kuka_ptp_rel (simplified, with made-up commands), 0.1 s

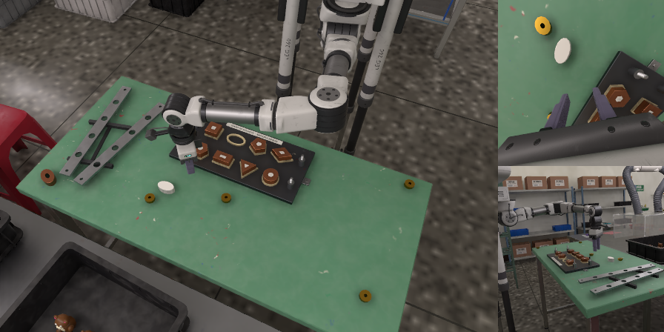R joints -2 97 96 93 -97 -84 -26, 630 -379 81, 0 0 -100, -90 -44 0, 44. Torso joints 616. Base. Camera 1272 -89 1023, -57 -10 -81, -18 98 0

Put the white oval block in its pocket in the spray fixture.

PTP_REL {A1 1.07, A2 0.19, A3 0.23, A4 -2.39, A5 -0.79, A6 0.14, A7 5.51}
SET_torso({t1 -2.4})
